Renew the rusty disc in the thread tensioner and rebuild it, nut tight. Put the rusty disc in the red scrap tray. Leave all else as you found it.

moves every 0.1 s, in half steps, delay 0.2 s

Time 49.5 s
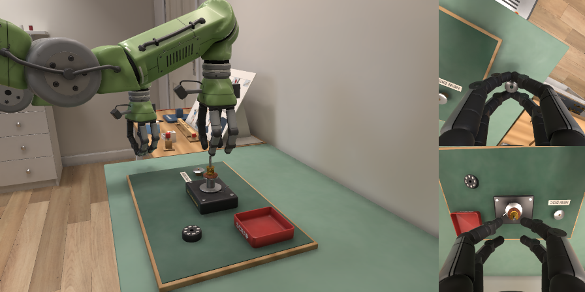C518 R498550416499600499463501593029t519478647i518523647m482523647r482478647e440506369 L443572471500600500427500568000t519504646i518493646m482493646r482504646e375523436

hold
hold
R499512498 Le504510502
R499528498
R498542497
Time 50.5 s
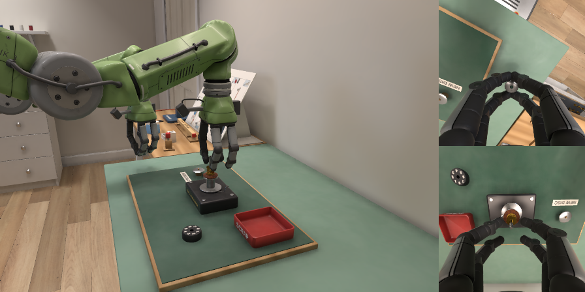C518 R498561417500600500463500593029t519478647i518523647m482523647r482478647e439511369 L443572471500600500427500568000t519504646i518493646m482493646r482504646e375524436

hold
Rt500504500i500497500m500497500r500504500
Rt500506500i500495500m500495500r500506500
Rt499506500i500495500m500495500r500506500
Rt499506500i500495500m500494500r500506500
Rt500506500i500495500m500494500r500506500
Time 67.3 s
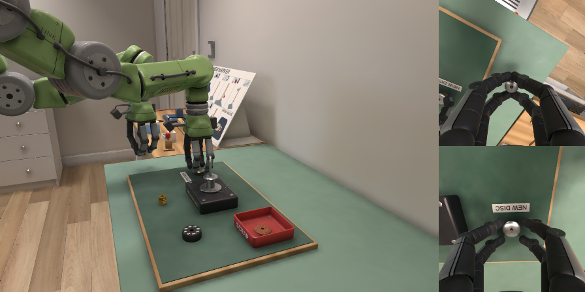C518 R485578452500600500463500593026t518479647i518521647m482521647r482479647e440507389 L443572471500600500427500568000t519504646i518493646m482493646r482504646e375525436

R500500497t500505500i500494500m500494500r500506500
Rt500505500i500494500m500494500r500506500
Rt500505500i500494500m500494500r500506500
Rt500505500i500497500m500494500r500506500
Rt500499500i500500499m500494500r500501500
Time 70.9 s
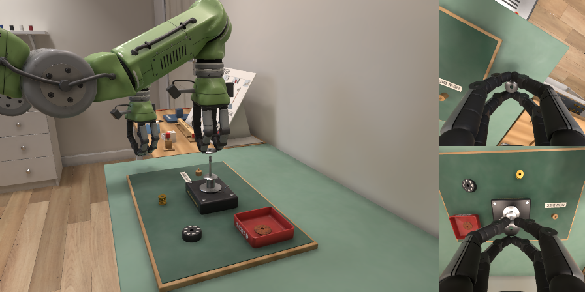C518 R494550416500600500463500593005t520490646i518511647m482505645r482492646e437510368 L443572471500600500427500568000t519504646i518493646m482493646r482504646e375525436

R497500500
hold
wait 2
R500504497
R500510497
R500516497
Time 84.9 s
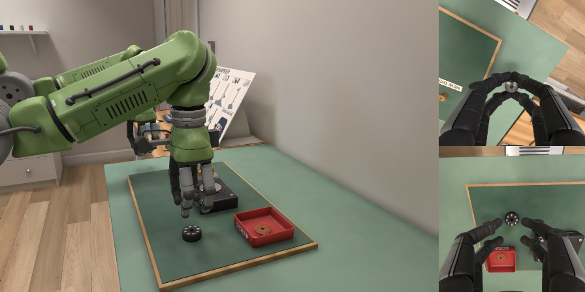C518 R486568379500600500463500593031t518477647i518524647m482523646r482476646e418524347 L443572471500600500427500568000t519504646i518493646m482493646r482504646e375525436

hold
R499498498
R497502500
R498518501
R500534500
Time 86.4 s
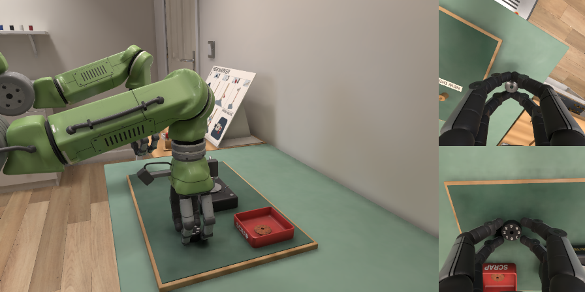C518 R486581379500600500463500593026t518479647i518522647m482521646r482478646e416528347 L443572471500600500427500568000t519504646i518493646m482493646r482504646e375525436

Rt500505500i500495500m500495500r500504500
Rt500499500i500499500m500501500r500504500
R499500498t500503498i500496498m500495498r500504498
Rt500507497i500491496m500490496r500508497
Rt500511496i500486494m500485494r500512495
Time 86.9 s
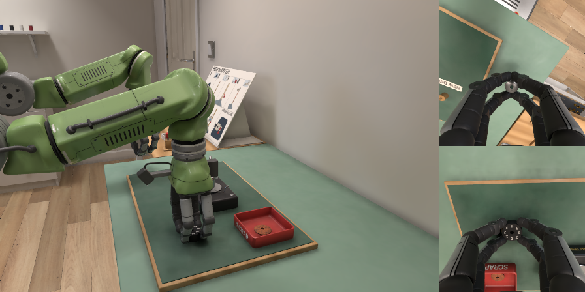C518 R486580379500600500463500593017t519484647i518517647m482518647r482482647e416528347 L443572471500600500427500568000t519504646i518493646m482493646r482504646e375525436

Rm500486495
Ri500488496
hold
Rm500488496
hold
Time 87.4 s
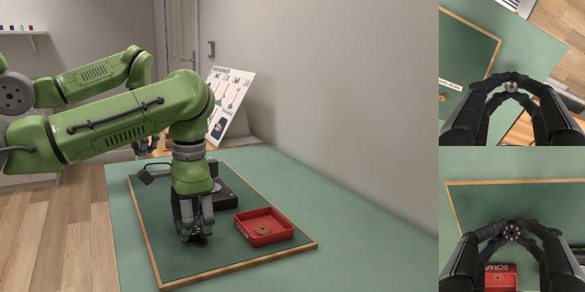C518 R486581379500600500463500593014t519485646i518515646m482515646r482484646e416528347 L443572471500600500427500568000t519504646i518493646m482493646r482504646e375525436

R499496498
R499482498
R499464498
R498436501
R500414503
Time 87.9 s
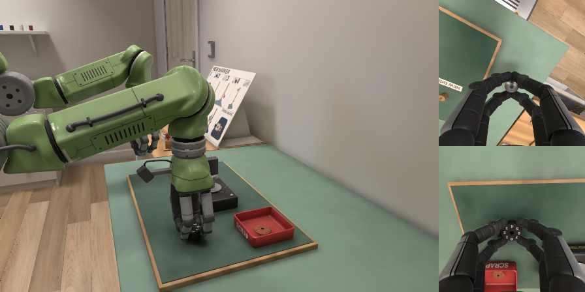C518 R486578379500600500463500593014t519485646i518515646m482516646r482484646e416527347 L443572471500600500427500568000t519504646i518493646m482493646r482504646e375525436

R500402510
R504402525
R511416550
R516436573
R520462591
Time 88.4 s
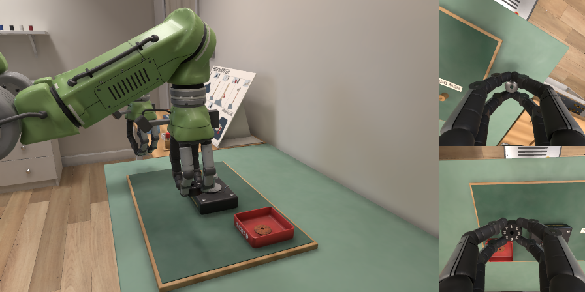C518 R487556382501600500463500593014t519485646i518515646m482516646r482484646e420521349 L443572470500600500427500568000t519504646i518493646m482493646r482504646e375525436

R520484598
R520498598
R518502592
R514502570
R508502547
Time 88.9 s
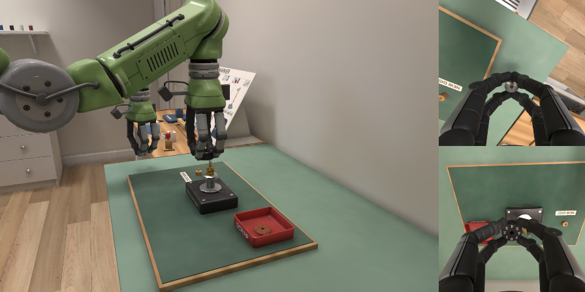C518 R492550407500600499463501593014t519485646i518515646m482516646r482484646e433514362 L443572471500600500427500568000t519504646i518493646m482493646r482504646e375525436

R502500522
hold
hold
hold
R500500497
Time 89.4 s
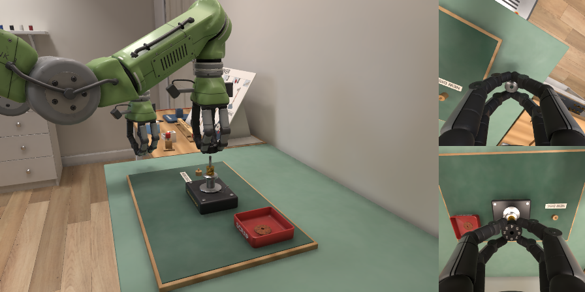C518 R494550416500600500463500593014t519485646i518515646m482516646r482484646e438513369 L443572471500600500427500568000t519504646i518493646m482493646r482504646e375525436

hold
R499504498
R499510498
R499518498
R499522498
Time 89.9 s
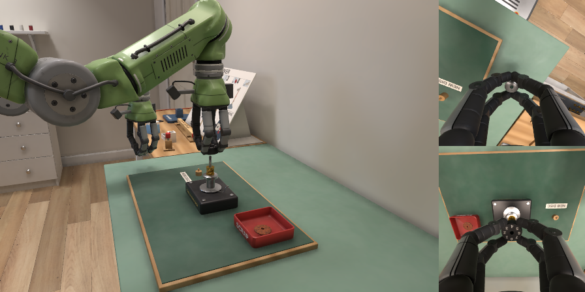C518 R494551415500600500463500593014t519485646i518515646m482516646r482484646e438513369 L443572471500600500427500568000t519504646i518493646m482493646r482504646e375525436

R499522498e498506497
R499522498502500499500e498506497
R499518498e498506497
hold
hold
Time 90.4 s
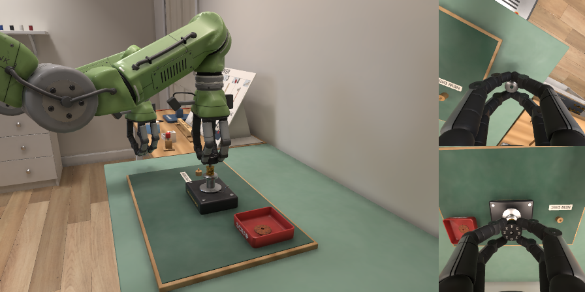C518 R494557415500600500463500593014t519486646i518515646m482515646r482484646e437516368 L443572471500600500427500568000t519504646i518493646m482493646r482504646e375525436

hold
R499502498
R499498498
R499498498
hold
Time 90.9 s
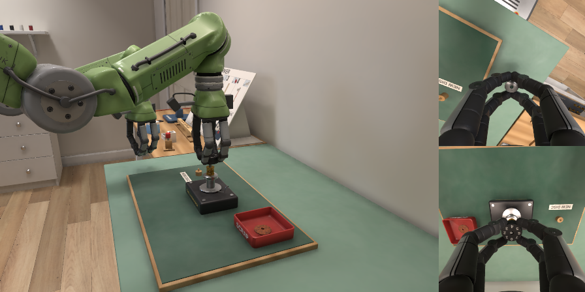C518 R494556415500600500463500593014t519486646i518515646m482515646r482484646e437516368 L443572471500600500427500568000t519504646i518493646m482493646r482504646e375525436

R499502498
R499506498
hold
R499506498t499508497i501488496m501488495r501511496
hold
hold
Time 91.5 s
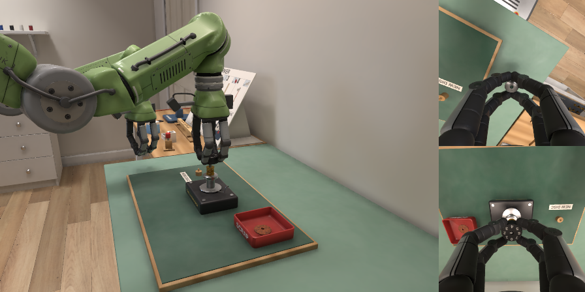C518 R494556415501600500463500593013t519486646i518515646m482515646r482484646e437516368 L443572471500600500427500568000t519504646i518493646m482493646r482504646e375525436

R499502498i501488496m501488496r501511496
R499498498i501488496m501488496r501511496
R499498498i501488496m501488496r501511496
Ri501488496m501488495r501511496
R499502498i501488495m501488495r501511496
R499506498i501488495m501488495r501511496
Ri501488496m501488496r501511496
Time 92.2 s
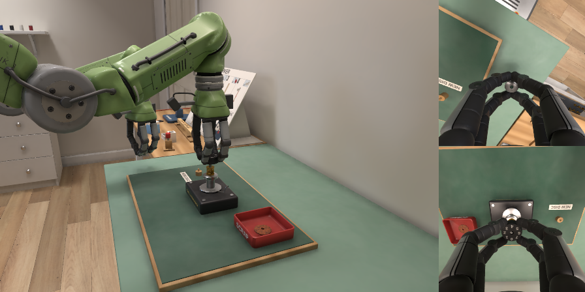C518 R494556415500600500463500593014t519486646i518515646m482515646r482484646e437516368 L443572471500600500427500568000t519504646i518493646m482493646r482504646e375525436

R499506498i501489496m501488496r501511496
Ri501489496m501488496r501511496
Ri501489496m501488496r501511496
Ri501489496m501488495r501511496
R499502498i502489496m502488495r502511496
R499498498i502489496m502488496r502511496
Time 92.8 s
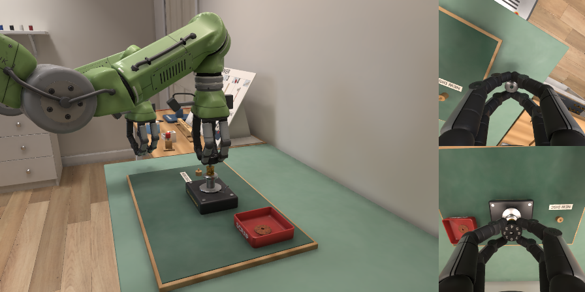C518 R494557415501600500463500593013t519486646i518515646m482515646r482484645e437516368 L443572471500600500427500568000t519504646i518493646m482493646r482504646e375525436

R499498498i502489496m502488496r502511496
R499498496i502488496m502488496r502511496
R499502496i502488496m502488495r502511496
R499506498i502488496m502487495r502511496
Ri502488495m502487495r502511496
R499500498i502488495m502488495r502511496
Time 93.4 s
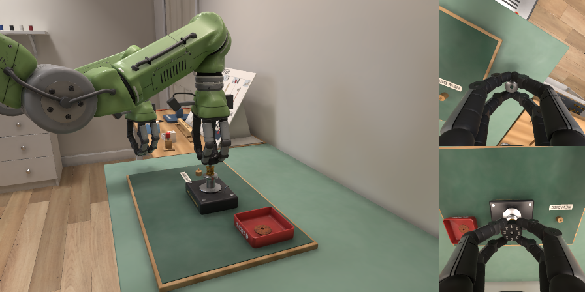C518 R494557415500600500463500593014t519486646i518515646m482515646r482484646e437516368 L443572471500600500427500568000t519504646i518493646m482493646r482504646e375525436

Ri502488495m502488495r502511496
Ri502488496m502488496r502511497
R499500498i502489496m502488496r502511497
R499508498i502489496m502488496r502511496
R499516498t499506498i501491497m501491497r501509497
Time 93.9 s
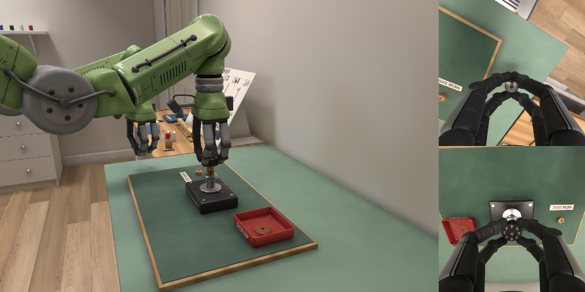C518 R494557415500600500463500593014t519485646i518515646m482515646r482484646e437516368 L443572471500600500427500568000t519504646i518493646m482493646r482504646e375525436

R499512498t500502499i500497499m500497499r500503499
R499504498t500499500i500501500m500501500r500499500
Rt500499500i500501500m500501500r500499500
Rt500498500i500502500m500502500r500498500
Rt500498500i500502500m500502500r500498500
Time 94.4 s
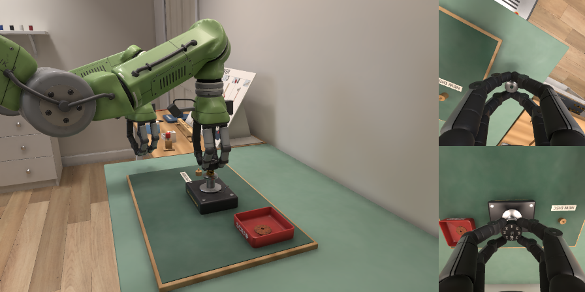C518 R494560415500600500463500593016t519484646i518516646m482517646r482483646e436517367 L443572471500600500427500568000t519504646i518493646m482493646r482504646e375525436

Rt500494500i500506500m500506500r500494500
Rt500494500i500506500m500506500r500494500
Ri500504500m500504500r500497500
hold
hold
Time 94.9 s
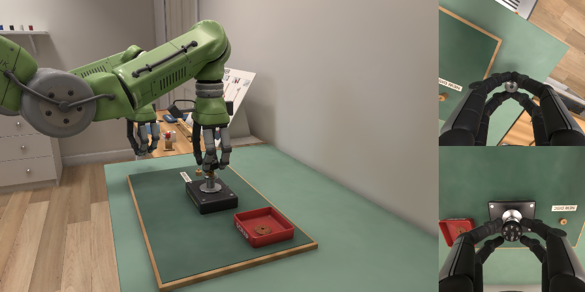C518 R494560415500600500463500593029t519477646i518522646m482523647r482477646e436517367 L443572471500600500427500568000t519504646i518493646m482493646r482504646e375525436

hold
R499480498t499500500 L499486498500490500500
R499462498 L499468498500480500500
R499444496 L500446497500474500500
R501438484t500497500i500503500m500503500r500497500 L502430493500470500500
R510452454t500491500i500509500m500509500r500491500 L512422483500468500500t499489495i500515493m500514493
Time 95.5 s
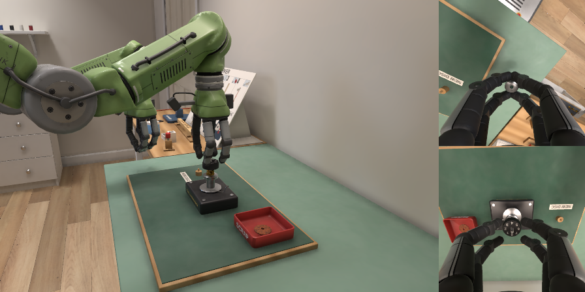C518 R494555415500600500463500593031t518477646i518523646m482524647r482477646e437516368 L443568471500600500421500561000t519504646i518493646m482493646r482504646e376524437

R519474420498500501500t500491500i500509500m500509500r500491500 L525422470500468500500t499488494i500517492m500516492r500483491
R526492396 L540436454500468500500t500487494i500519491m500518491r500481490
R528498390 L552456440500466500500t500486493i500520490m500519490r500481489
R527502391 L560478434498464501500
R528500392 L561492432498464501500
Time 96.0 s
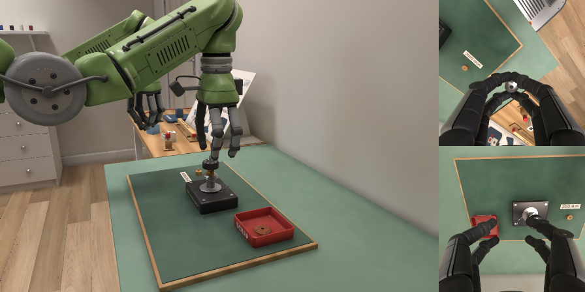C518 R499547398500600500463500593049t518467646i518532646m482533647r482468646e437511362 L449550463500600500406500535000t519504646i518493646m482493646r482504646e381516438

R528500392 L560500431499464498500
R526500394 L560502431499462498500
R525502395 L562502429499462498500
R524500403 L562502429499464498500
R517500424 L562502429499464498500
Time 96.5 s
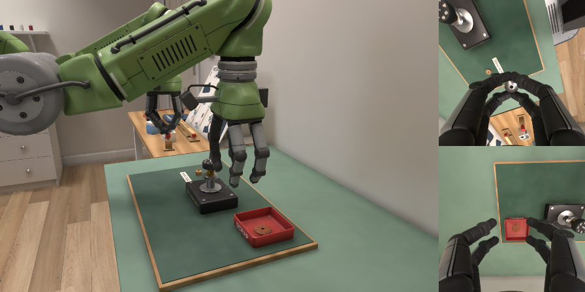C518 R506547369500600501463499593050t518467646i518533646m482533647r482467646e436511351 L466549445499600500400499502000t519504646i518493646m482493646r482504646e393514437

R511500449 L561502432499464498500
R503500475 L561502432499466498500
R499498493 L560502434500468497500
L557500436500470497500
L550500444499470498500
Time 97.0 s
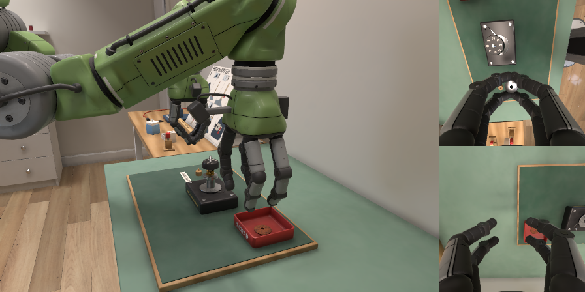C518 R510547354500600500463500593050t518467646i518533646m482533647r482467646e438510345 L483550427499600500405499470000t519504646i518493646m482493646r482504646e410514432

L538500458499472498500
L525500473499476498500
L510498487498486497500
Lt500489494i500517491m500516492r500484491
Lt500491496i500514494m500513494r500486494
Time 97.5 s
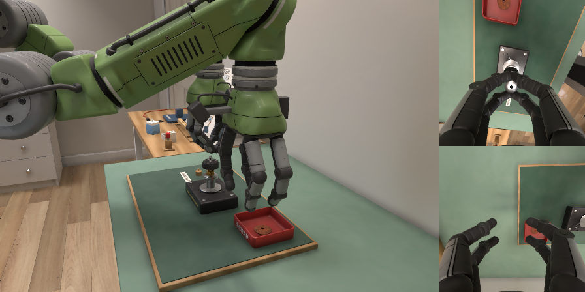C518 R510547354500600500463500593050t518467646i518533646m482533647r482467646e438510346 L494550415499600500415499447000t519504646i518493646m482493646r482504646e422512426

Li500514493
Lr500486493
hold
R498498501 L498498504
R498498504
hold
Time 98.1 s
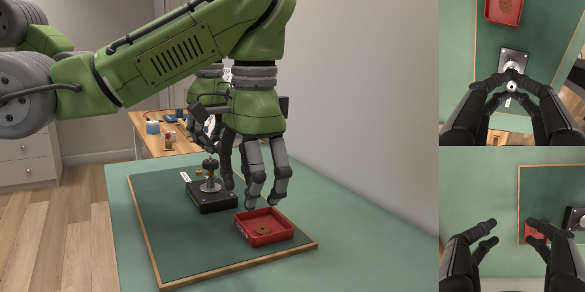C518 R510547355500600500463500593050t518467646i518533646m482533647r482467646e438510346 L494550415500600500415500447000t519504647i518493646m482493646r482504647e421512426

hold
R497496500
hold
L497504502
L497512502
